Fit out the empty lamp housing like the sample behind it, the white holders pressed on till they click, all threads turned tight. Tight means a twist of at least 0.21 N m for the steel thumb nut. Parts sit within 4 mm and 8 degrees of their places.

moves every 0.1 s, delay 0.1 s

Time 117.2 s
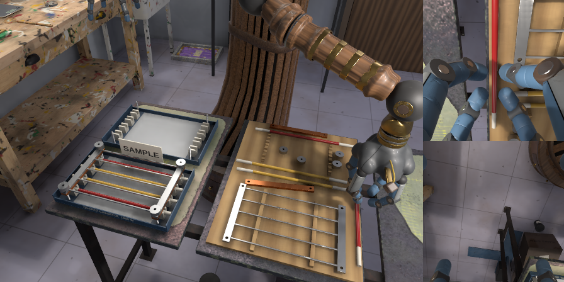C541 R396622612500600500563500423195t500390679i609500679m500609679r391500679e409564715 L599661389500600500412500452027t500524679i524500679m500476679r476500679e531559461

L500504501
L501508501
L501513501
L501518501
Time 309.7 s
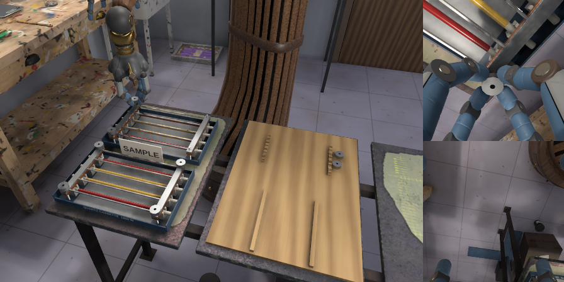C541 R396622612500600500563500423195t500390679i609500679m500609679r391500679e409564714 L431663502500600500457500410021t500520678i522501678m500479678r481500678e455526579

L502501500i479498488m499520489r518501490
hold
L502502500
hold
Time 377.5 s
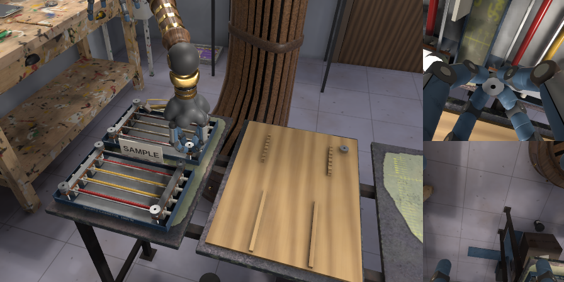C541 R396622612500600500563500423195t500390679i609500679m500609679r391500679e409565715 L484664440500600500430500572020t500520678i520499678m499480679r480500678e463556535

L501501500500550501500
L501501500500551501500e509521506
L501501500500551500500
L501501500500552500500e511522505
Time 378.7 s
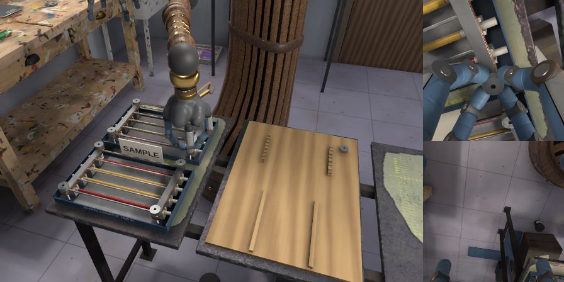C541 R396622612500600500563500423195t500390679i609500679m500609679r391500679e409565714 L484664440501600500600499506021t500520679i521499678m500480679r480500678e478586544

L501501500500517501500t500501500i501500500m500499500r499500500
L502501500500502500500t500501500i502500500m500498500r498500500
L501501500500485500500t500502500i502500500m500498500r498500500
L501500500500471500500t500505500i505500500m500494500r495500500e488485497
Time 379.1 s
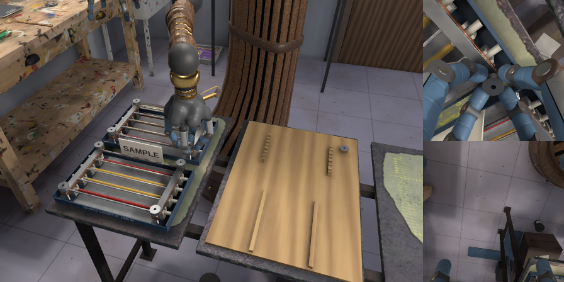C541 R396622612500600500563500423195t500390679i609500679m500609679r391500679e409565714 L484664440500600500599500489025t500522679i523499678m500477679r478500679e481589545

L501499500500459500500
L501499500500451501500m500497500e482475495
L502500500500449500500
L502499500500449500500e484475493
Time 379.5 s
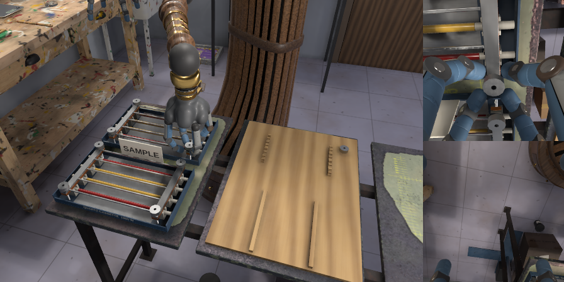C541 R396622612500600500563500423195t500390679i609500679m500609679r391500679e409564715 L484664440500600500586501551034t500527679i527499678m500473679r473500679e475581543

L501499500500448500500
L501499500500448500500e486476492
L501500500500449499500
L501499500500449500500e489477491
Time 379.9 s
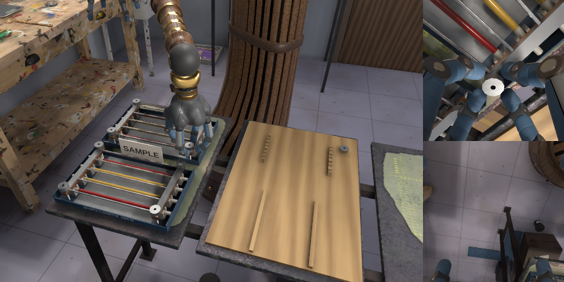C541 R396622612500600500563500423195t500390679i609500679m500609679r391500679e409564715 L484665440500600500525500597034t500527679i527499678m500473679r473500679e468571541

L501499500500449500500
L502499500500450500500
L501499500500451500500e493481490
L501499500500451500500
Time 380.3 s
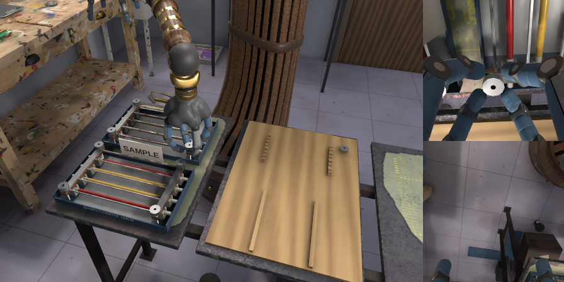C541 R396622612500600500563500423195t500390679i609500679m500609679r391500679e409564715 L484664440500600500451500587035t500527679i527499678m500473679r473500679e464561537

L501499499500451500500
L501500500500451500500e496483489
L501500500500451500500
L501499500500451500500
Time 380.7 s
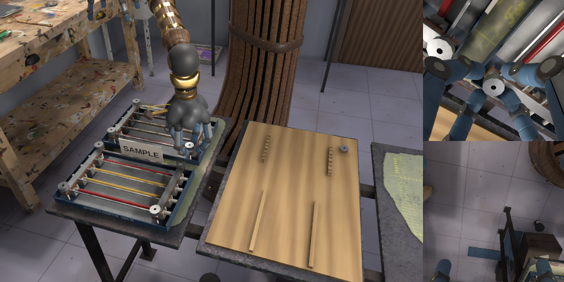C541 R396622612500600500563500423195t500390679i609500679m500609679r391500679e409564715 L484664440500600500402500521035t500527679i527499678m500473679r473500679e461551532

L502499500500451500500e497484490
L502499500500451500500
L501499500500451500500
L501500500500451500500e499487491
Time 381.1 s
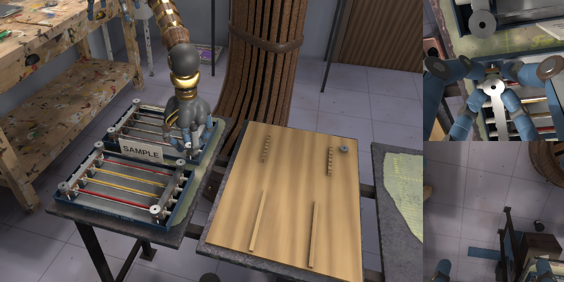C541 R396622612500600500563500423195t500390679i609500679m500609679r391500679e409565715 L484664440500600500410500457035t500527679i527499678m500473679r473500679e460546530

L501500500500451500500
L501499500500451500500
L501499500500451500500e500490491
L502499500500454500500t500494500i496501501m500506500r505500500
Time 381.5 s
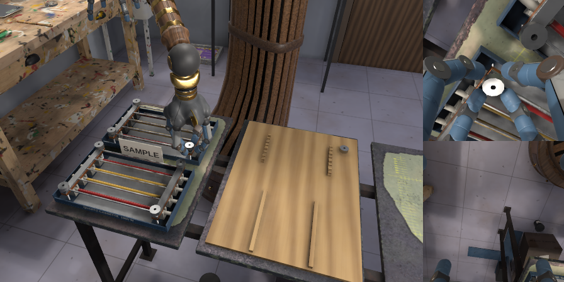C541 R396622612500600500563500423195t500390679i609500679m500609679r391500679e409564715 L484664440500600500472500404035t500527679i527499678m500473679r473500679e460539525

L502500500500461500500e500491494
L501500500500473500500t500494500i495500500m500506500r505500500
L501500500500487500500t500494500i494500500m500506500r506500500
Lt500499499i494500499m500502499
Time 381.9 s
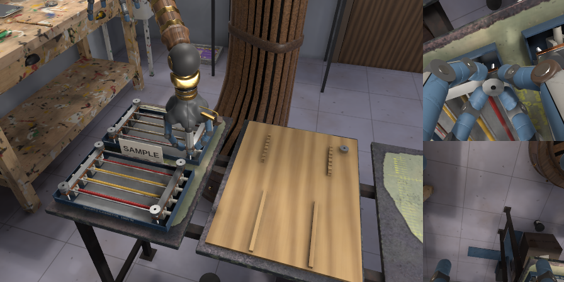C541 R396622612500600500563500423195t500390679i609500679m500609679r391500679e409564715 L484664440500600500513500401024t500521680i523500679m500478680r478500679e460536524

Lt500497498i498500499m500503498r502500499
Lt500493497i493500496m500510495r508500496
Lt500488494i486500492m500516492r514500492
Lt500485492i482500489m500521489r519500489
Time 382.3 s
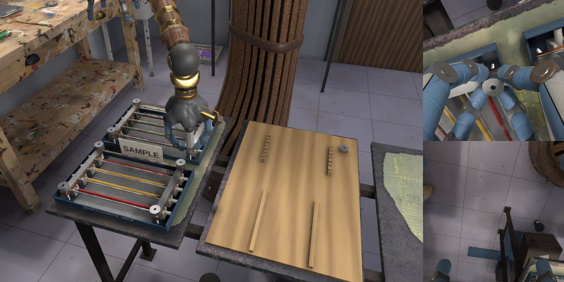C541 R396622612500600500563500423195t500390679i609500679m500609679r391500679e409564715 L484664440500600500513500401022t500520680i521500679m500479679r479500679e460536524

L502499500500506500500i482500490
L501499501500519500500t500487493
L502499500500531500500i483501491e501517509
L502499500501541500500e502525515
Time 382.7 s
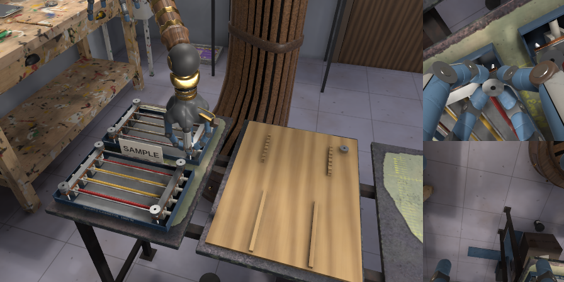C541 R396622612500600500563500423195t500390679i609500679m500609679r391500679e409564715 L484665440500600500494500400020t500519679i520499678m499480679r480501679e460538525

L501499500500547500500
L501499500500550500500
L502499500500550500500
L502499500500549500500e503514506
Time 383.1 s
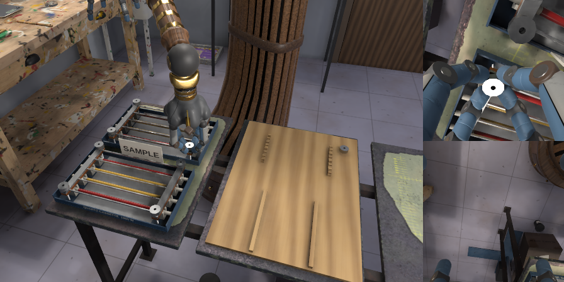C541 R396622612500600500563500423195t500390679i609500679m500609679r391500679e409564715 L484665440501600500430500428020t500519679i520499678m499480679r480501679e461547530

L502499500500549501500
L502499500500549501500i484502491m502519489r518498490
L502499500500549500500e505517507
L502499500500549500500
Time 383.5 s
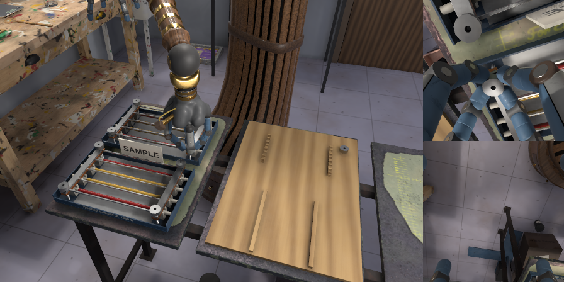C541 R396622612500600500563500423195t500390679i609500679m500609679r391500679e409564715 L484665440500600500400500494020t500520679i520500678m499480679r480501679e462554534

L502499500500549500500
L502499500500549500500e507519507
L502499500500549500500
L502499500500549500500
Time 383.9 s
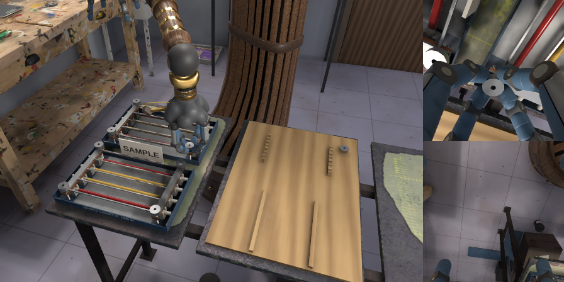C541 R396622612500600500563500423195t500390679i609500679m500609679r391500679e409564715 L484665440501600500429501570020t500519679i520500678m500480679r480500679e465564539

L502499500500550500500e510521505
L502499499500551501500
L502499499500552501500e512521504
L502499500500552500500
